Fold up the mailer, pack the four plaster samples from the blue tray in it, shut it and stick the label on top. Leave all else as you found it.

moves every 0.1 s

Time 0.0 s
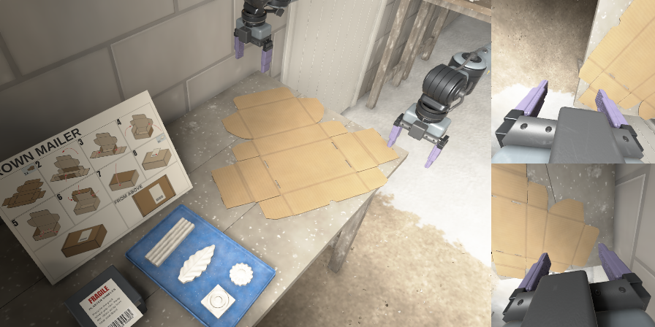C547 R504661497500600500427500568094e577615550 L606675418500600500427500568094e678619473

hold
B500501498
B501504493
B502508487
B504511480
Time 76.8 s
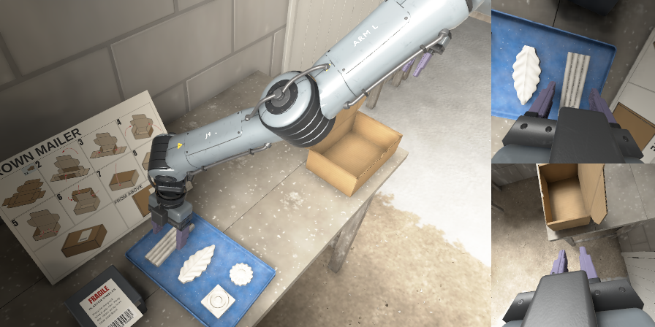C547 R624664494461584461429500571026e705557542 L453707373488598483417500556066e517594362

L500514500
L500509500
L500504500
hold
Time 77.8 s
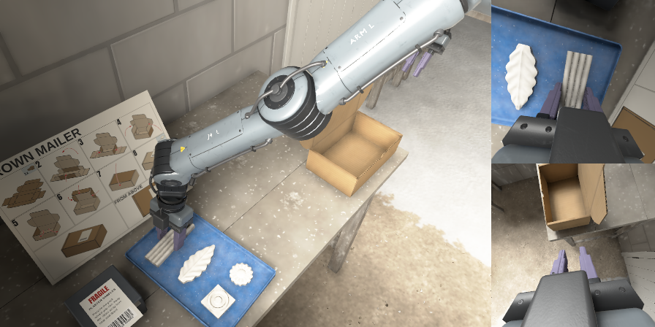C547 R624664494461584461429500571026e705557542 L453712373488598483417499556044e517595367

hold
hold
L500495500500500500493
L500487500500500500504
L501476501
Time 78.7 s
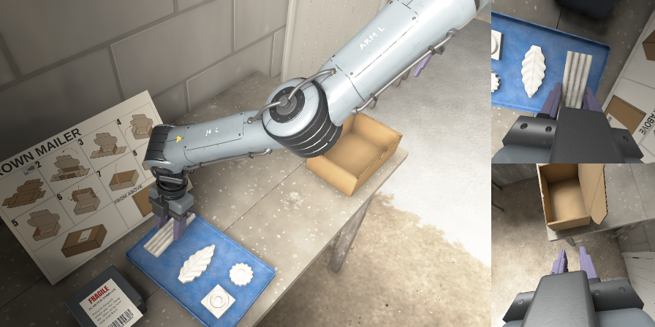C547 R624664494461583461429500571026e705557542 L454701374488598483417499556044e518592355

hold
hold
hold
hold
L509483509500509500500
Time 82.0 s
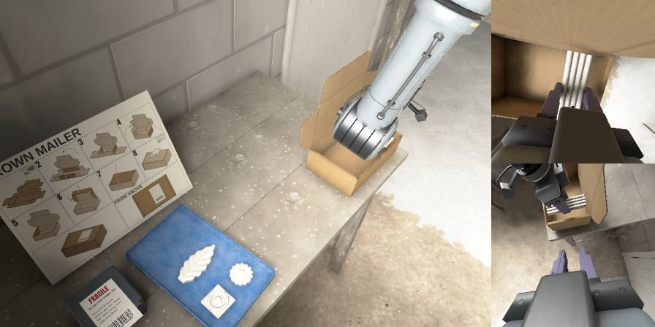C547 R624664494461584461429500571026e705557542 L594694461484598515569500573044e554618380

L501547503
L500537498
L499524498
L498514500
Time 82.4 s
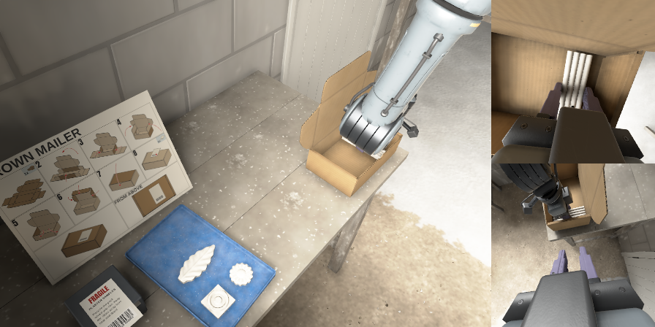C547 R624664494461584461429500571026e705557542 L594711462485598515569500573044e558619384

L497509501
hold
hold
L500501500500500500510
L500501500500500500509
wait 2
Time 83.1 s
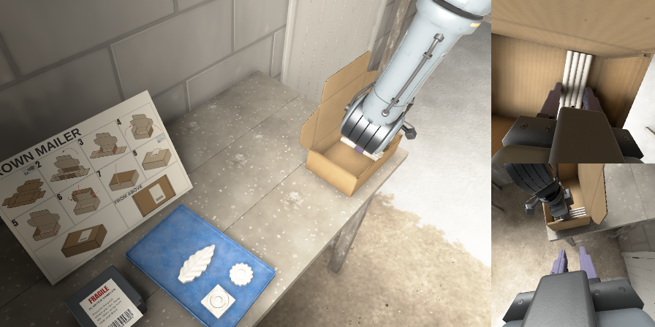C547 R624664494461583461429500571026e705557542 L594712462485598515569500573044e559620385

hold
hold
L500499500
L500492500
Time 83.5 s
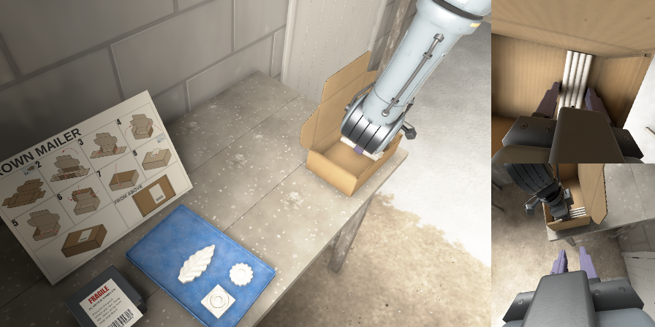C547 R624664494461584461429500571026e705557542 L594712462485598515569500573053e559620385

L500482500
L500468500
L499456499
L495448495
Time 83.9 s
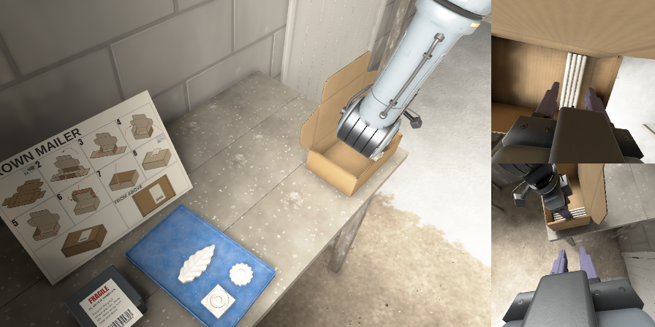C547 R624664494461583461429500571026e705557542 L594699462485598515569499572053e555619381

L489449488
L476465475
L464484463499500501522
L458496456
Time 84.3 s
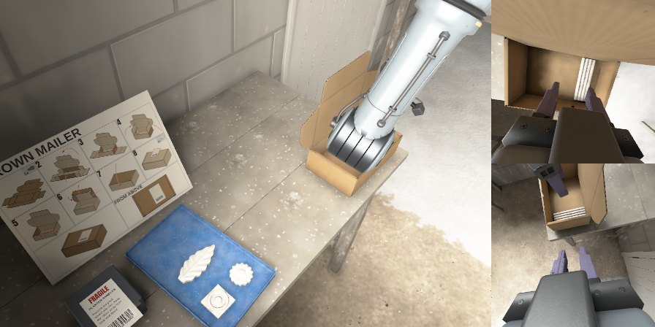C547 R624664494461583461429500571026e705557542 L584683452485598515569500572053e548615366

L457500455500499500500
L458501455500494500500e489476448
L458501455500487500500e494475453
L457500457500481500500e504476455
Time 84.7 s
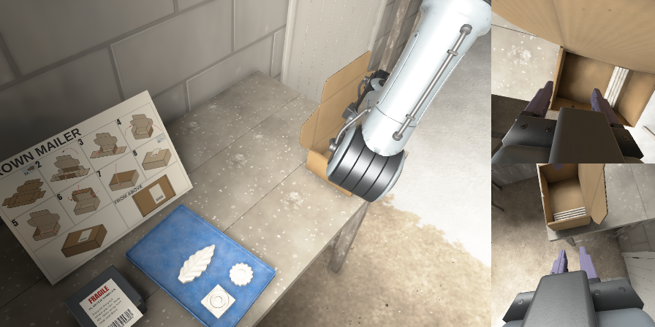C547 R624664494461583461429500571026e705557542 L568683434484598514564500577075e543605343

L458501456500477500500e516477456
L458501456500476501500e525480459
L457500457500475501500e531483465
L455501458500475500500e536487473
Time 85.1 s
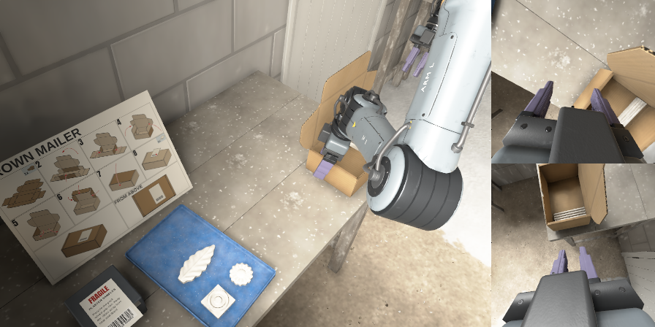C547 R624664494461583461429500571026e705557542 L550683415480598508535500594075e554596325

L453501460500476500500e541494482
L450502462500476501500e543504495
L449503465500475501500e540514508
L447503467499475501500e532522520
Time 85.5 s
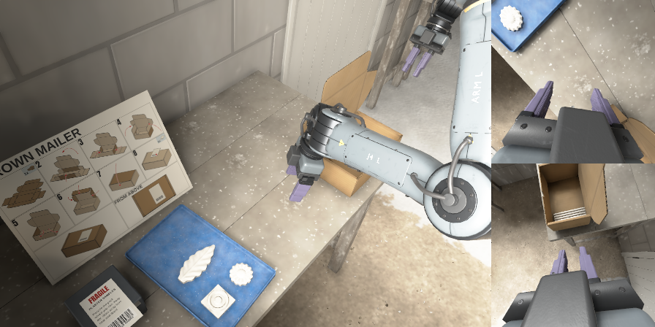C547 R624664494461583461429500571026e705557542 L529684397479598500498499600075e573597322

L446503469499476501500e520526529
L446503470500476500500e507526533
L446503470500475500500
L446503470499475500500
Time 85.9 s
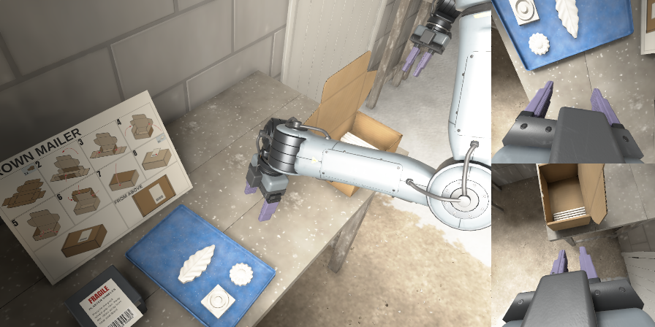C547 R624664494461584461429500571026e705557542 L504686382481598492457499590075e578608336

L447505470499476500500
L449509469500476501500e468508519
L452514468500477501500e464501510
L460519470499482501500e466496504
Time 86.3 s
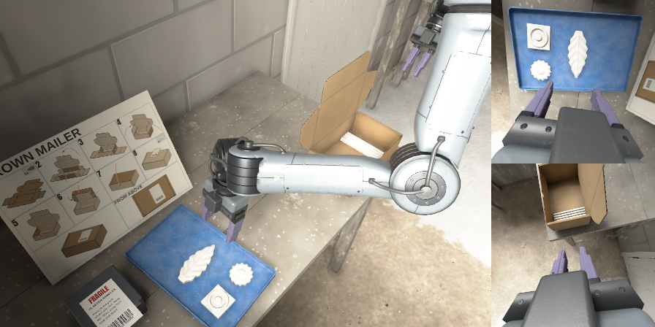C547 R624664494461584461429500571026e705557542 L482691368486598486428499569075e565613346

L470521475499489501500e471493499
L479519481499495501500
L485514486
L492507493
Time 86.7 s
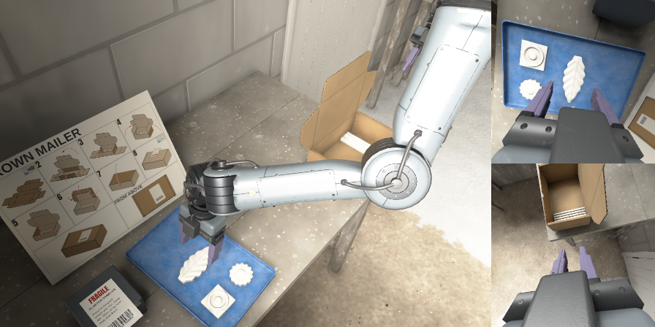C547 R624664494461583461429500571026e705557542 L472699359487598484421500561075e555610345

hold
hold
hold
L499514500500500500500
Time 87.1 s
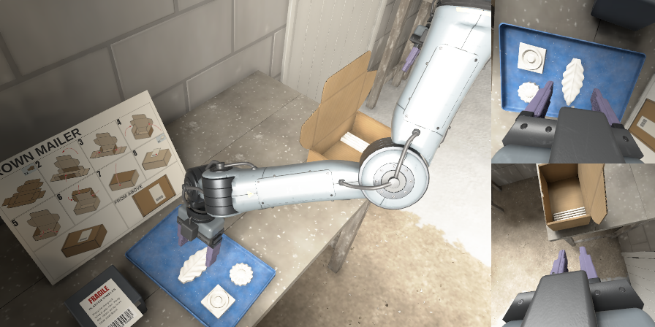C547 R624664494461584461429500571026e705557542 L472699358487598484421499561075e555610345

L499528499500500499500
L500528499
L499520500
L500512500
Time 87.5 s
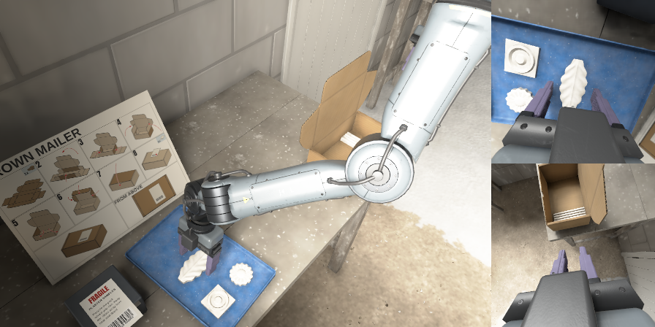C547 R624664494461584461429500571026e705557542 L471710358488598484421500561075e550610348

L500505500
L501502500
hold
hold
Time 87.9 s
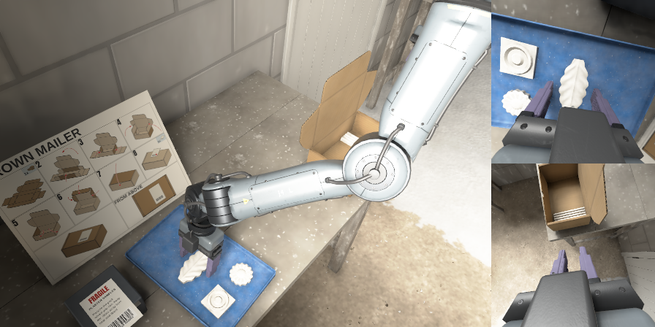C547 R624664494461584461429500571026e705557542 L472712358488598484421500561075e550610348

L500500500500500500471
hold
hold
hold
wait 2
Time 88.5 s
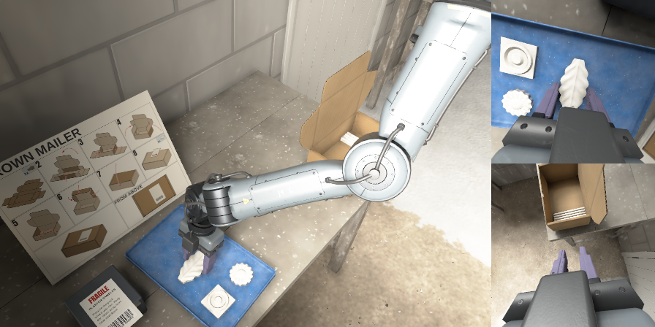C547 R624664494461584461429500571026e705557542 L472712358488598484421500561052e550610348

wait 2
L500499500500500500493
L500494500500500500504
L500487501
L502477502
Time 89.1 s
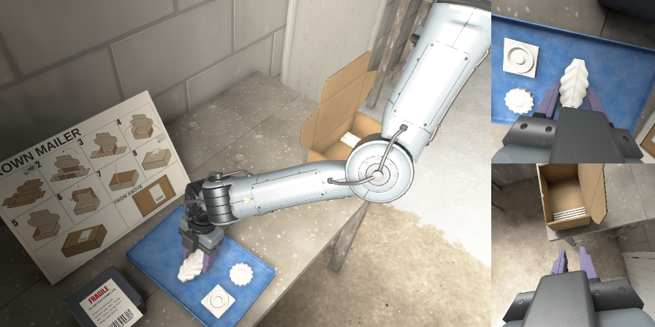C547 R624664494461584461429500571026e705557542 L472709358487598484421500561051e551610348

L503471504
L503480502
L501493500
L500499500
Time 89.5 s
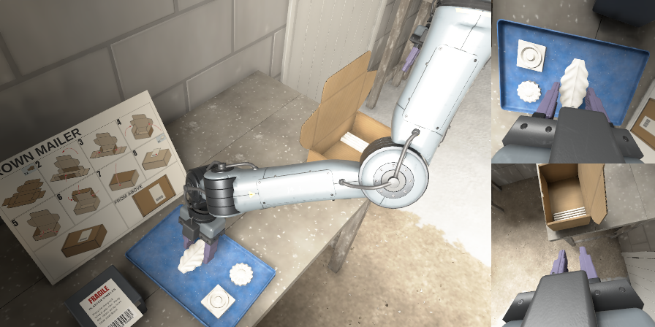C547 R624664494461584461429500571026e705557542 L473701359488598484421500561051e555610346

hold
hold
hold
L509484509500510500500e510498491
L519468519500520500500e521498486
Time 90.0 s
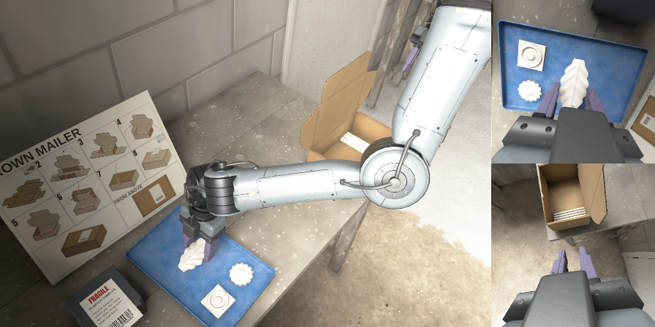C547 R624664494461583461429500571026e705557542 L474698361486598484425500566051e557610345

L530464525500525500500e528499486
L538468529500527500500e530499488
L547480529500528499500e531495483
L553492528500529499500
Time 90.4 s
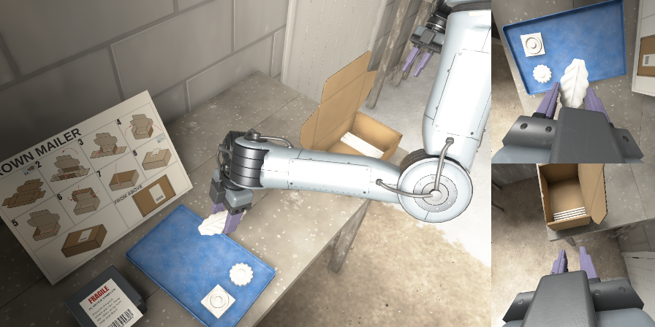C547 R624664494461584461429500571026e705557542 L490685373481598490456500590051e570609338

L555498528500529499500
L555498529500528500500
L555498529501528500500
L556499528501529499500e499472469
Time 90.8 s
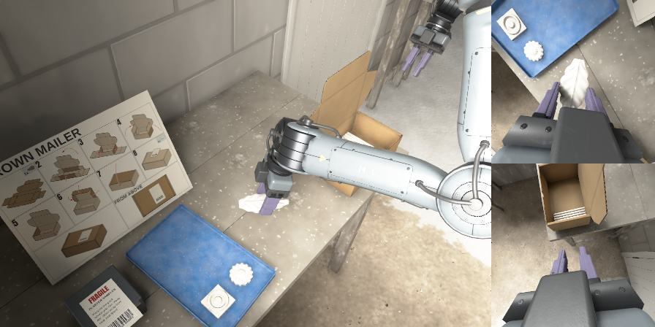C547 R624664494461583461429500571026e705557542 L514684385479598499497501600051e578600325

L556499529501529500500e488472473
L554498530501528500500e482477480
L552499533500528500500e476487491
L549499536500528500500e472497501
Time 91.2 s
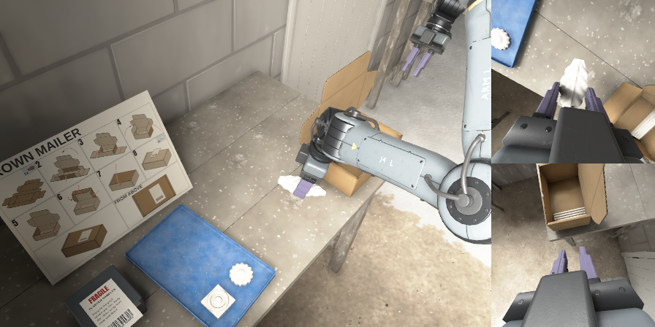C547 R624664494461583461429500571026e705557542 L537683399481598508540501592051e570590317

L545500540501528500500e473508511
L543500544501527499500e477517520
L542500546500517499500
L541500547
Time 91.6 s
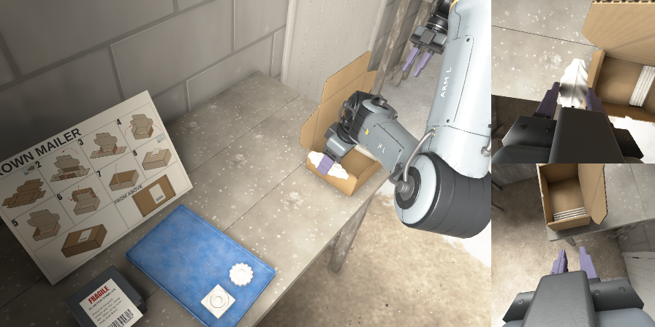C547 R624664494461584461429500571026e705557542 L554683415485598514568500573051e560597325

L543501546
L542501545
L541502546
L539506545
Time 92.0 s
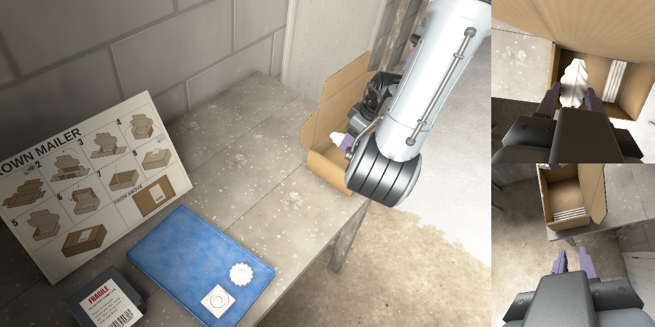C547 R624664494461584461429500571026e705557542 L574684438485598514570500572051e550610349

L530523536
L519540524
L510548511
L504547503
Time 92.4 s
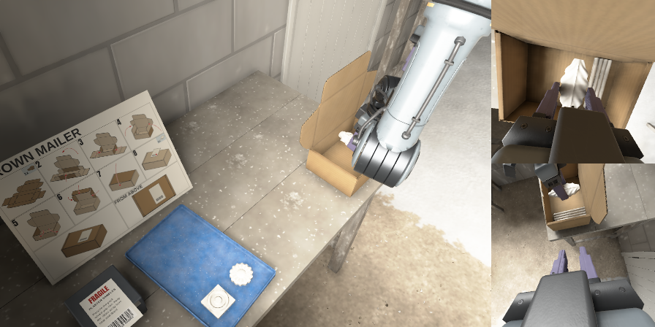C547 R624664494461584461429500571026e705557542 L583699450485598514570500572051e560618363

L500536499e513503504
L500523498
L499514499
L501509499
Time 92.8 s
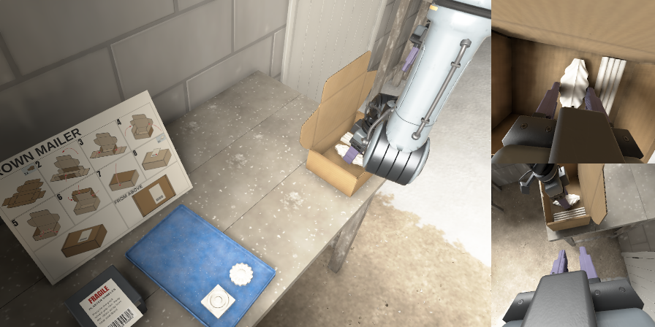C547 R624664494461584461429500571026e705557542 L583710450485598514570500572051e565619365

L500504499
hold
hold
L501500500
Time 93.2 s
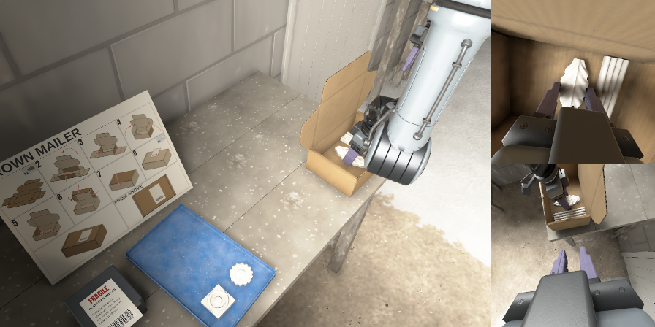C547 R624664494461583461429500571026e705557542 L583711449485598514570500572051e565619365

L501500500500500500510
L500500500500500500509
hold
hold
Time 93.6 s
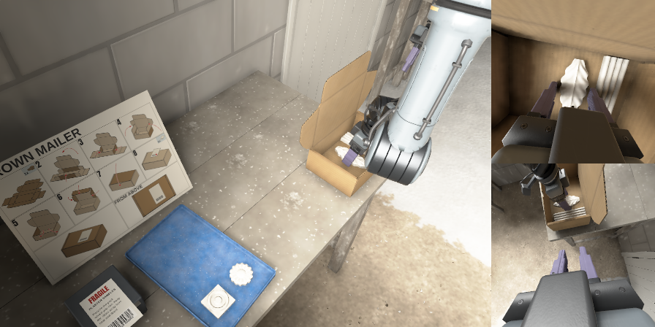C547 R624664494461583461429500571026e705557542 L583712449485598514570500572061e565619365

L500499500
L500492500
L500482500
L500468500
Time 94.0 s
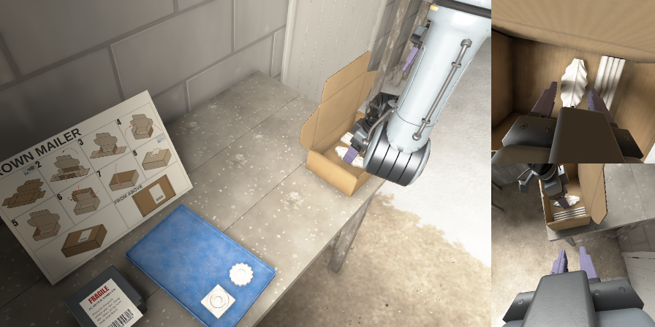C547 R624664494461583461429500571026e705557542 L583708449486598515570500572060e564618364

L499457500
L495450496
L490450489
L479466475
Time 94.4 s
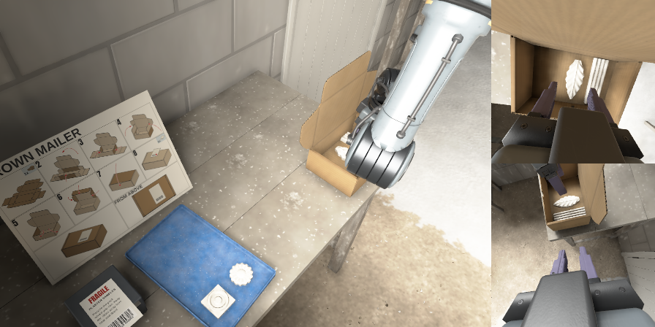C547 R624664494461583461429500571026e705557542 L581687447486598515570499572060e553615360

L468485463500500501517
L463497455500498501500
L461501455500495500500
L461503455500490500500
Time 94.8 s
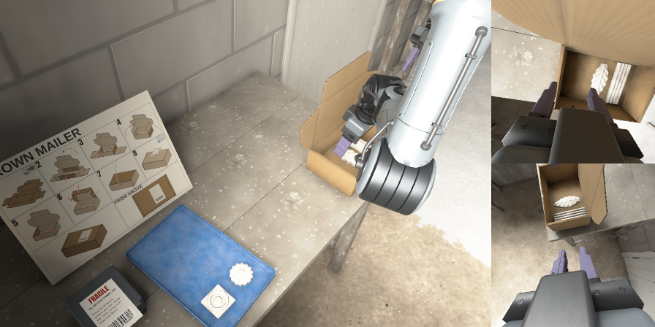C547 R624664494461583461429500571026e705557542 L566683430485598514567500574060e556606337

L461503455500485500500
L459503456500482501500
L459503456500481501500
L459503456500482500500e537485482
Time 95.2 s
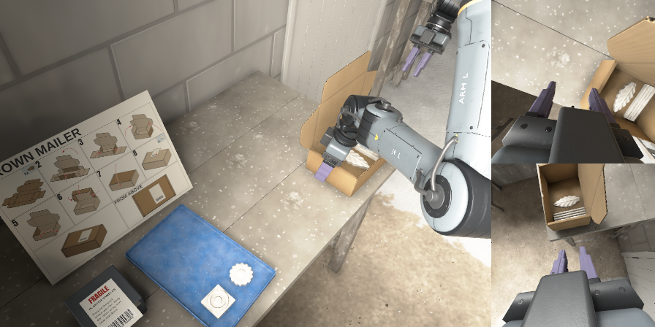C547 R624664494461583461429500571026e705557542 L549685410482598510547499588073e573596322

L460503455499482500500e535490490
L460502454499482501500e532494497
L460502454500482501500e527499502
L460502454500482500500e519503505
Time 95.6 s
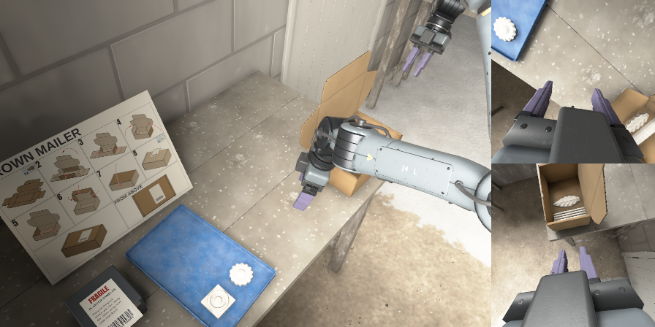C547 R624664494461584461429500571026e705557542 L532686390480598505521499598077e587593320

L460502455499481500500e510507508
L461502456499481500500
L461504457500482500500
L462509456500482500500
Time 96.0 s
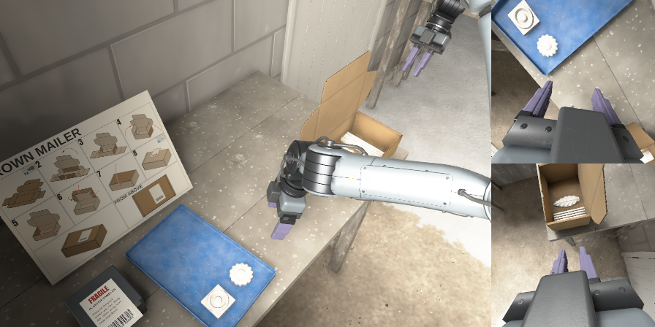C547 R624664494461584461429500571026e705557542 L515687370480598499493500600077e590597324

L463515459499483500500
L468520467499487500500e480508506
L474522474500490501500e480505503
L482519481
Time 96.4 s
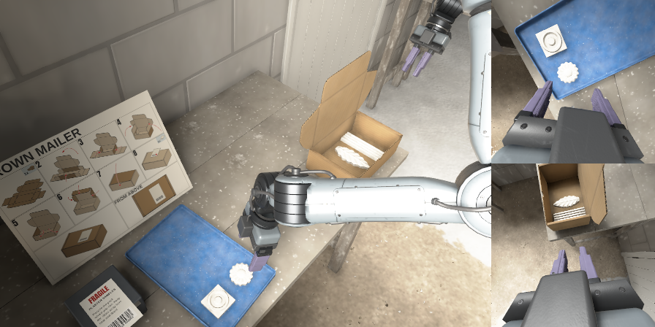C547 R624664494461583461429500571026e705557542 L501695355480598495472500596077e582601327

L488513487
L493507493
L497502498
hold
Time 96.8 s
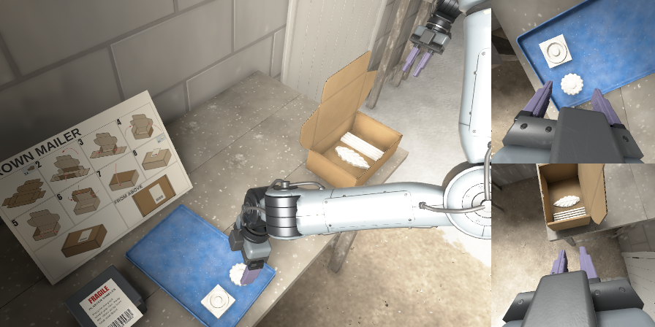C547 R624664494461583461429500571026e705557542 L498699351480598494471500596077e579602327

hold
L502515500
L503528500499499500500
L502528501
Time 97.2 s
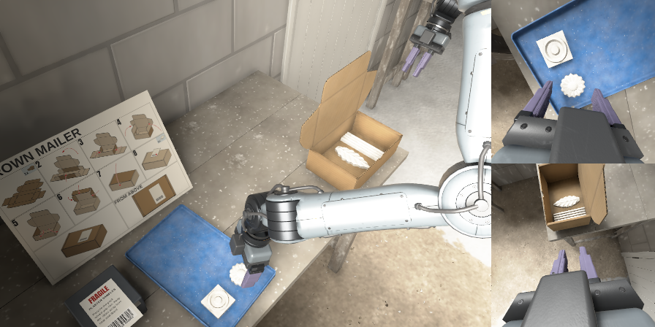C547 R624664494461584461429500571026e705557542 L498705351480598494471500596077e578603329

L501521500500500500500
L500513499
L500506500
hold
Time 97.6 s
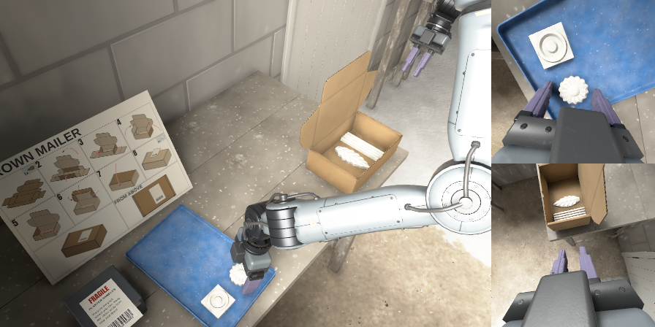C547 R624664494461584461429500571026e705557542 L498712351480598494471500596077e576604331

hold
L500500500500500500472
hold
L500500500
hold
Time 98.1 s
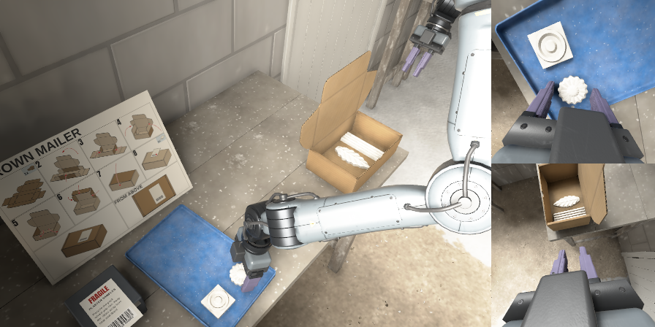C547 R624664494461584461429500571026e705557542 L498712352480598494471500596064e576605331

hold
hold
L500499500
L500494500500500500494
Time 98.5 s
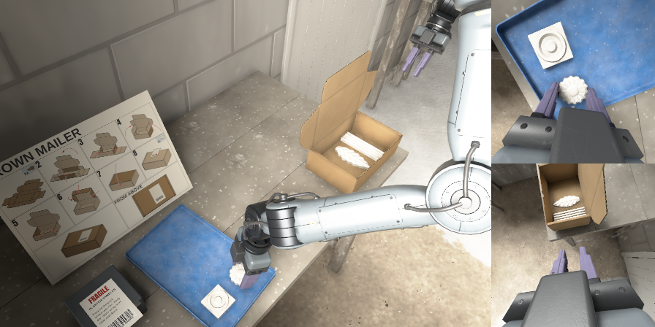C547 R624664494461584461429500571026e705557542 L498711351480598494471500596054e576604331

L500487500
L502477502
L504471503
L503480502
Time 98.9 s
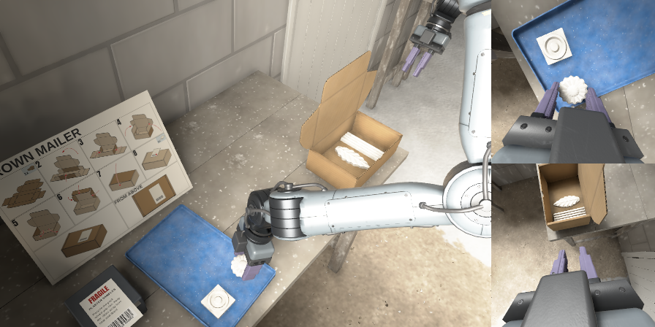C547 R624664494461583461429500571026e705557542 L499701352480598494471500596054e580603328

L501493501
hold
hold
L508485509500507500500e505492491
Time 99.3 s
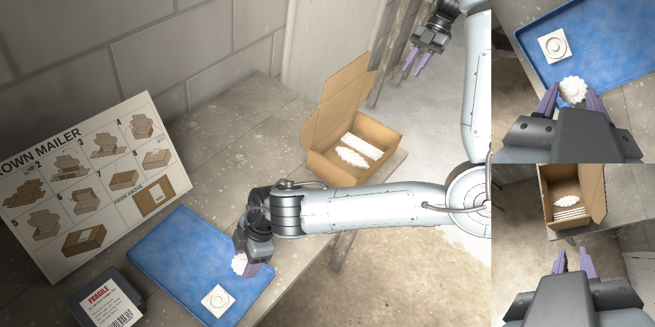C547 R624664494461584461429500571026e705557542 L500700353480598494472500596054e580602328

L518469519500515500500
L526465525500519499500
L531469530500520499500
L537480536500521500500
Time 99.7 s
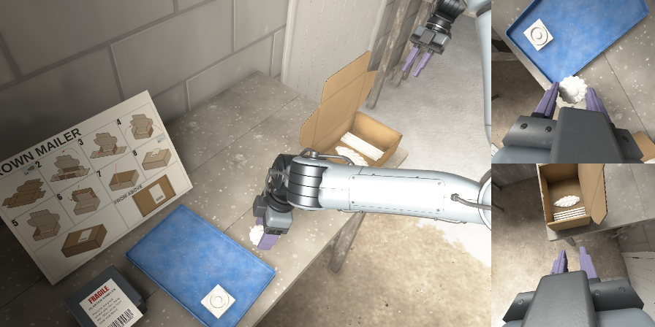C547 R624664494461583461429500571026e705557542 L511686365479598499500501600054e586596322

L541492540500522500500
L542498541501522500500e506487490
L541498541501522500500e500489491
L542499541500521500500e497492493
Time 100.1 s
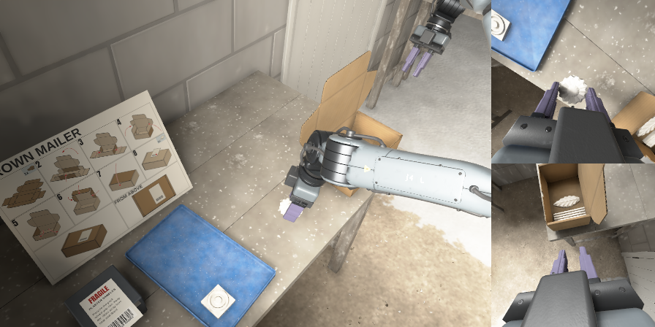C547 R624664494461583461429500571026e705557542 L527684381480598506529500596054e590591318

L543500541500521500500e492495495
L542499541501521500500e487498497
L541499540501521499500e482503500
L541499541500519499500
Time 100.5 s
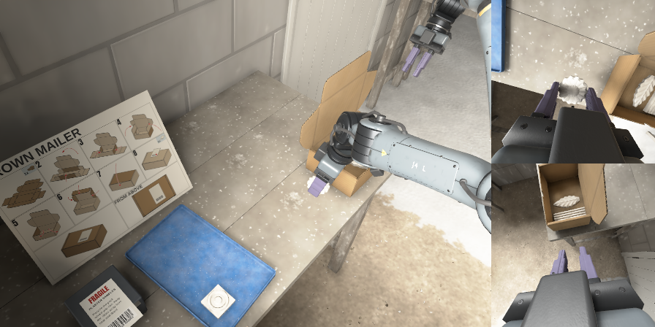C547 R624664494461584461429500571026e705557542 L548684401484598512561500579054e584590317

L541499541500516500500
L542499541501510500500
L541500539
L540502540
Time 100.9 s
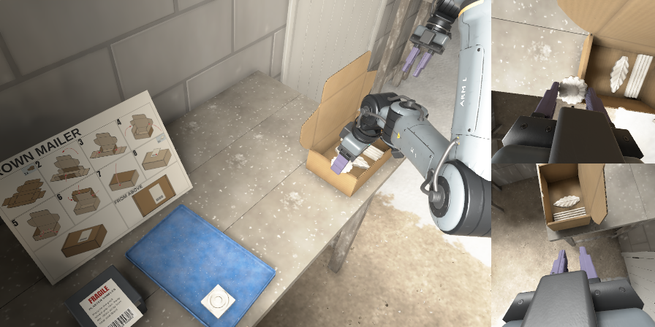C547 R624664494461584461429500571026e705557542 L566684419485598515570500571054e574599324

L537505541
L528522533499500500500
L518540522
L510547510
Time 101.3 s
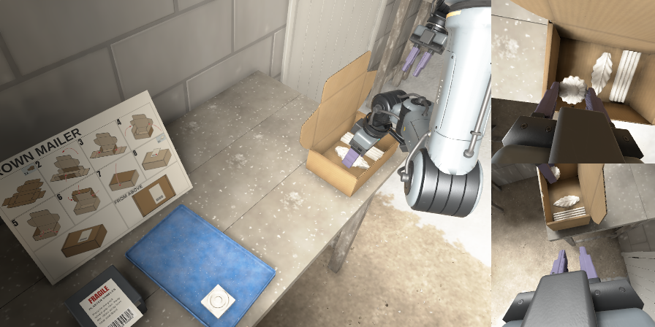C547 R624664494461584461429500571026e705557542 L576696431485598514570501571054e574611342

L504545502
L500536499
L500524498e505502505
L500514499
